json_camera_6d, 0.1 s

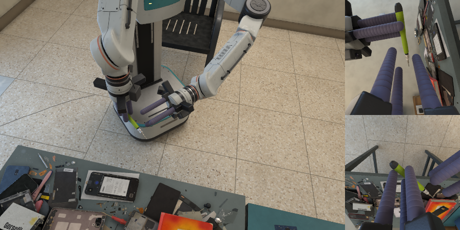R -148 -2 743, -4 61 79, 76 -50 42, 19. L -76 13 733, -78 48 -41, -8 58 81, 38. Camera 1513, 6 -59 -80
{"right": {"position": [-0.148, -0.002, 0.743], "rotation": [-0.649, -0.620, 0.441, 0.759, -0.498, 0.418], "gripper": 0.019}, "left": {"position": [-0.076, 0.013, 0.733], "rotation": [-0.625, -0.664, 0.411, -0.079, 0.576, 0.813], "gripper": 0.038}}

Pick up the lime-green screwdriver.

{"right": {"position": [-0.149, -0.001, 0.742], "rotation": [-0.650, -0.619, 0.441, 0.759, -0.499, 0.418], "gripper": 0.000}, "left": {"position": [-0.090, 0.024, 0.727], "rotation": [-0.625, -0.664, 0.410, -0.078, 0.576, 0.813], "gripper": 0.038}}
